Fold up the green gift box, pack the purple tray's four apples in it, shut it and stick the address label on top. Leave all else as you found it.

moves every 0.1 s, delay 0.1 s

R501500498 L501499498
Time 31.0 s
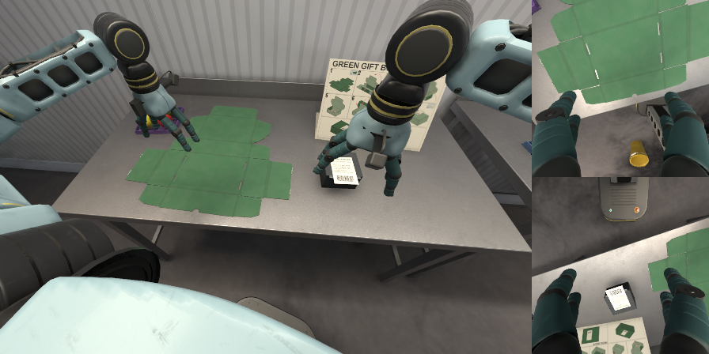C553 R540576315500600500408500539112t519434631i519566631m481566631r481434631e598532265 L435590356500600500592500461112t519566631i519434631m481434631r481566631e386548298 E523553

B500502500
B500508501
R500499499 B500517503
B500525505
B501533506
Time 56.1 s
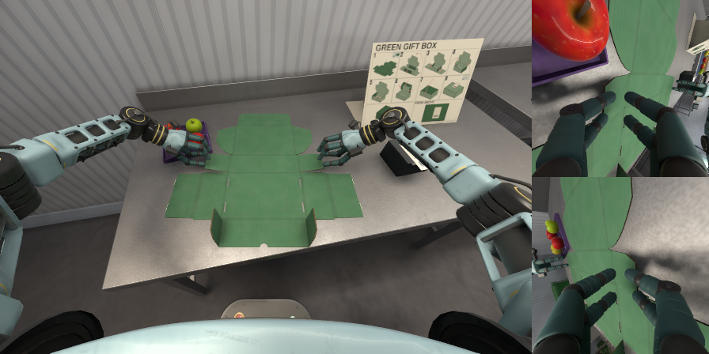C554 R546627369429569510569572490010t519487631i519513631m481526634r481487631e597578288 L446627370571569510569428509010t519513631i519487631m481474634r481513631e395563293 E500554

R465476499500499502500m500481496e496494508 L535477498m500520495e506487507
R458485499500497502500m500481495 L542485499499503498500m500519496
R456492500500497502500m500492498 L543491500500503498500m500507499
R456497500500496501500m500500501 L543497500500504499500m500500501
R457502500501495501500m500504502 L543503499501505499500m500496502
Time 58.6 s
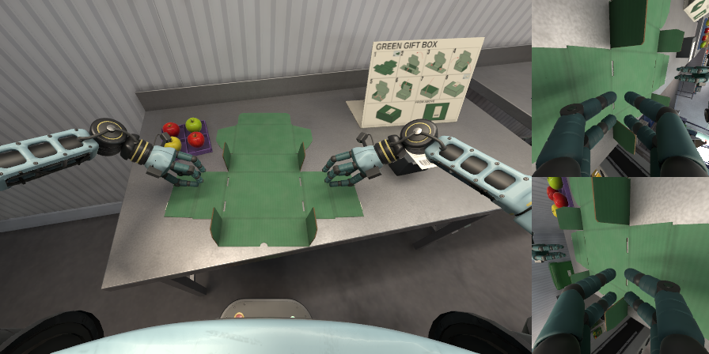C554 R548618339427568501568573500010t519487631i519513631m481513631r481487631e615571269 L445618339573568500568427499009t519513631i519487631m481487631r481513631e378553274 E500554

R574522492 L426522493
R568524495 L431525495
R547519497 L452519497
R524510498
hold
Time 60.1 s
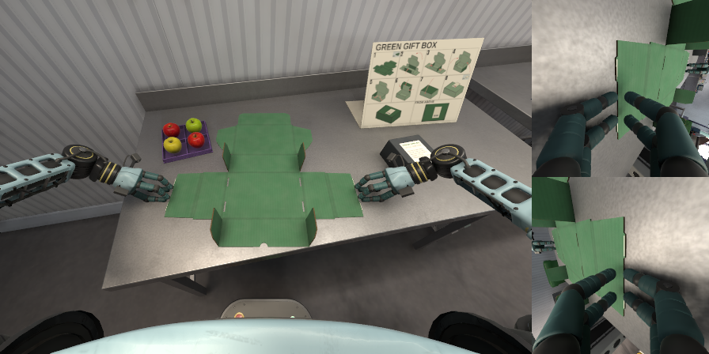C554 R573636337427568500568573500007t519487631i519510630m481511630r481487631e617573265 L419636337573568500568427500007t519513631i519489630m481490630r481513631e377560272 E500554

R489501499i500503501m500503501 L511501499m500496501
R491495500i500504501m500504501 L509496500i500496502
R492490500i500504501 L508490500i500496502m500496502
R492484500i500502500m500501501 L509484500i500498501
R491480499 L509479499
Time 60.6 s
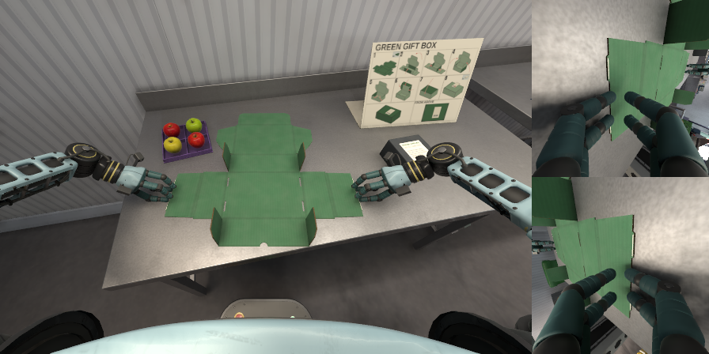C554 R571634337428569499569572500011t519487631i519513631m481519632r481487631e617573265 L421634337572569500569428500011t519513631i519486632m481481632r481513631e377559271 E500554

R489476499i500499500m500493499 L510476498i500501499m500507499
R487474498m500489498e504489499 L513474498m500512498
R482475498m500484497 L517475499m500516497e498490498
R479477499m500480496 L522477499m500520495
R473480499m500477495 L527480499m500524494
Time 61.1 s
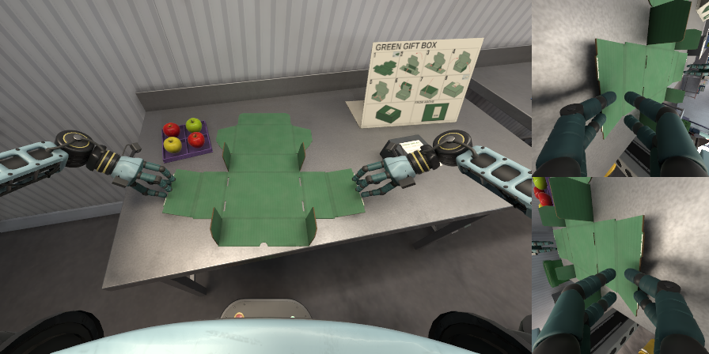C554 R568624337429570500570571500010t519487631i519513631m481527634r481487631e619568263 L424624337572570500570428500010t519513631i519487631m481471634r481513631e375556268 E500554

R469484499m500474494 L531484499m500528493
R464490499m500475494 L536490499m500529492
R467494500m500489498 L535495500m500516495
R471494499m500499501 L530494499m500503500
R474496498m500504502 L527495498m500496503
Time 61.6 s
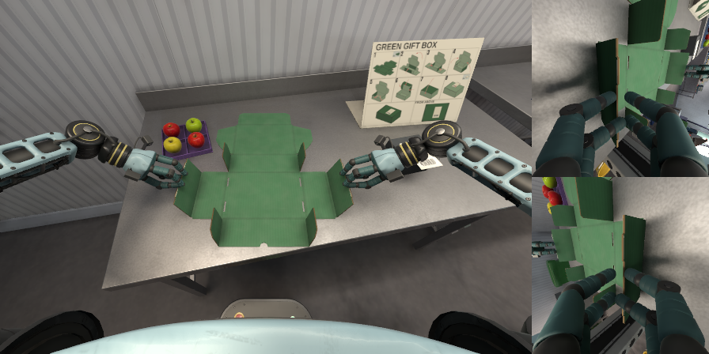C554 R555618337428569499569572500010t519487631i519513631m481499627r481486631e618568264 L437618337572569499569428500010t519513631i519487631m481501625r481514631e375553268 E500554

R477499498m500511504 L523498498m500489505
R478498499501500499500m500513504 L521498498500500501500m500487505
R476481499500500492500m500514504 L521481499500500508500i500502500m500485505
R471464499500500483500m500514504 L518463499501501515500t500503500i500501500m500483505r500502500
R456470497500500480500i500497499m500512503 L494466499m500485503
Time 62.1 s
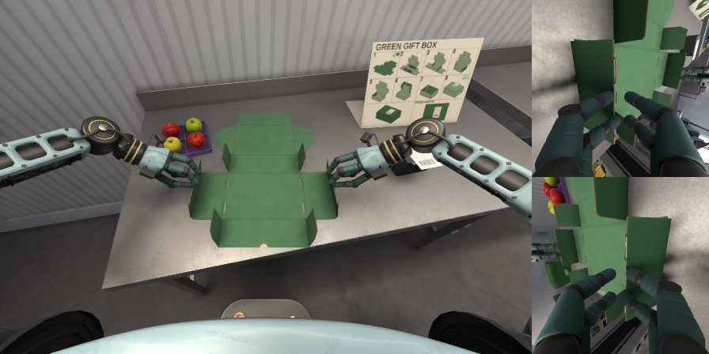C554 R544612337433575499575567499012t519487631i519515632m481512631r481486631e616568269 L447612337567574500574433500013t519514631i519484632m481488631r481513631e377550271 E500554

R441490497501500481500m500504501 L465484499501500503500t500504500i500498500r500504500
R430509497501500484500m500498500 L443504499500500495500m500498500e493504481
R426518497501500485500i500499500m500496499 L437516499499500491500t500504500i500495500m500500499r500505500e494507485
R431527497500500484500i500501500 L444532499499500489500e498510495
R438537497500500484500i500501500 L455543499500500489500
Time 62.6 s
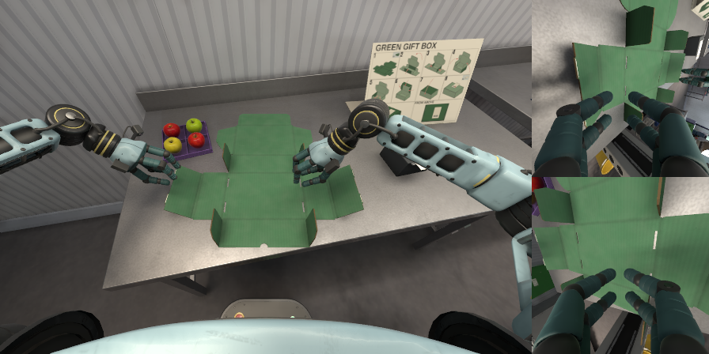C554 R519614336453588500588547500009t519487631i519512631m481514631r481486631e605570285 L430611337569573500573431500021t519519631i519482632m481480632r481518631e375551266 E500554

R444546498501500484500 L473535499501500492500r500501500
R450548499501500485500 L488519499
R466535498501501489500
hold
hold
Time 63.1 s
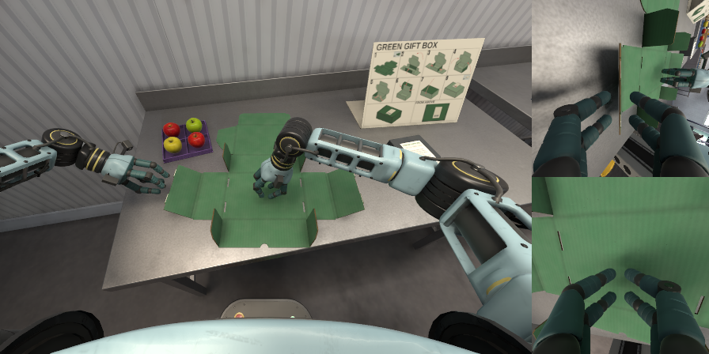C554 R498631336474597499597526500010t519487631i519513631m481513631r481486631e581575299 L421622337575566500566425499024t519520631i519480632m481480631r481520631e375554266 E500554

hold
L501499499
hold
hold
R501500499
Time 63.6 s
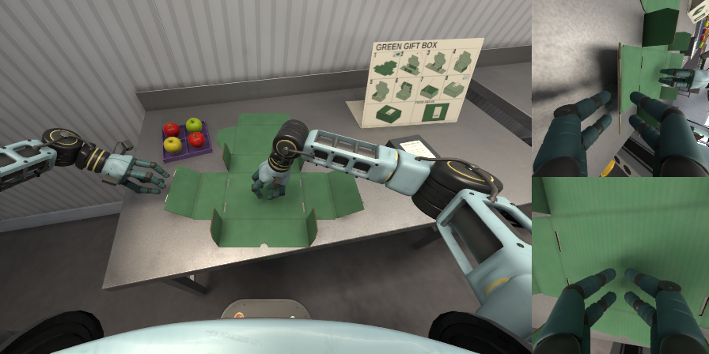C554 R497631336474597500597526499010t519487631i519513631m481513631r481486631e580576300 L420622337575566500566425499024t519520631i519480632m481480631r481520631e375554266 E500554

L502498498
R502500499
hold
hold
hold
R496508498 L510510499499500499500t500497499i500505498m500504499r500496499
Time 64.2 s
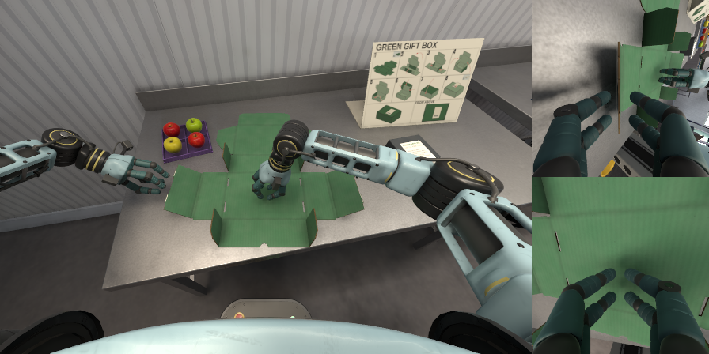C554 R498631336474597500597526499010t519487631i519513631m481513631r481486631e580576300 L421622337575566500566425499024t519520631i519480632m481480631r481520631e375554266 E500554

R491516497 L520519499499500498500t500492497i500514495m500512496r500488496
R490519497 L525523499500501498500t500495500i500505500m500505500r500495500
R493515499 L522519499i500502501m500503501r500497501
R497509499 L515511499t500498502i500501502m500501502r500499502
Lt500496501i500503501m500503501r500497501
